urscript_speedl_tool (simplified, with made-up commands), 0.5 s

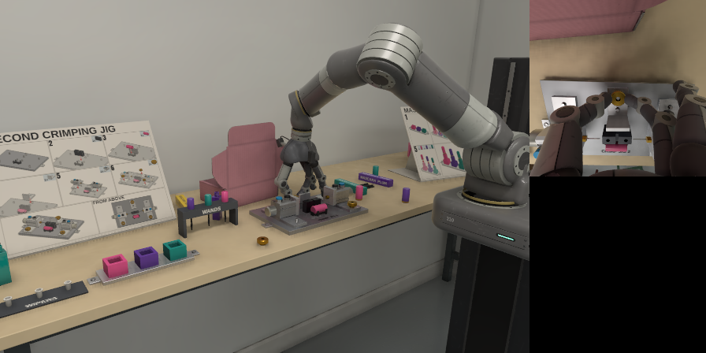R 93 388 1213, -7 99 11, 83 0 56, 20, tips 0 -22 175, 30 99 174, 0 21 178, -30 97 176. Base. Camera 1283, 0 27 96, 100 0 0

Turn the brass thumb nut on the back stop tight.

speedl(in_tool([0.000, 0.000, 0.000, 0.00, 0.00, 0.00]), a=5)
rq_move(205)
set_thumb([0.000, -0.046, 0.015])
set_index([0.000, 0.002, -0.001])
set_middle([0.000, 0.067, 0.025])
set_ring([0.000, 0.001, -0.001])
set_base([0.000, 0.000, 0.000])
